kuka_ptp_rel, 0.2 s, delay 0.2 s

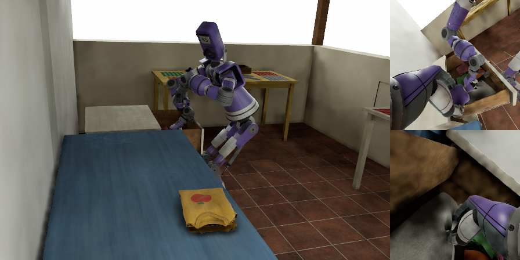R joints 94 23 -126 114 8 -78 118, 368 -25 652, 0 0 -100, 100 9 0, 36, tips 15 22 124, 21 70 125, 4 74 125, -12 68 122. L joints 90 71 -52 132 103 -69 -23, 369 152 963, 0 0 -100, -17 98 0, 46, tips 16 -17 124, 21 -78 125, 4 -78 125, -12 -77 122. Torso joints 378. Base. Camera 897 2338 1560, -26 -91 -32, -96 26 5

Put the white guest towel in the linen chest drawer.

R: PTP_REL {A1 -0.20, A2 -0.07, A3 -0.01, A4 -0.33, A5 -0.13, A6 0.17, A7 0.01}
R: GRIP(33.3)
R: SET_index({index_x 0.0, index_y -1.2, index_z 0.0})
R: SET_ring({ring_x 0.0, ring_y -1.0, ring_z 0.0})
L: GRIP(30.6)
